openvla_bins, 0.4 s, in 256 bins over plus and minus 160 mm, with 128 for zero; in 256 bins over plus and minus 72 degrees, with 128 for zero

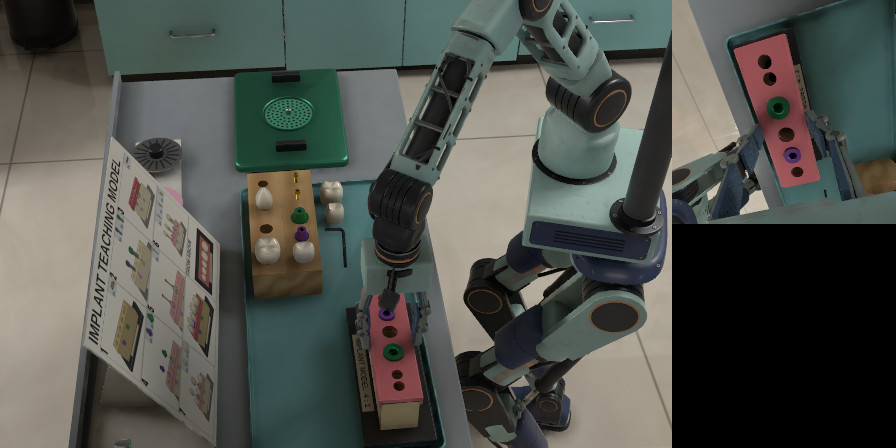R 84 166 1544, -1 71 70, -100 6 -7, 65. Camera 1318, 0 -71 -71

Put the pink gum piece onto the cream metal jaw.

128 130 130 128 128 128 103
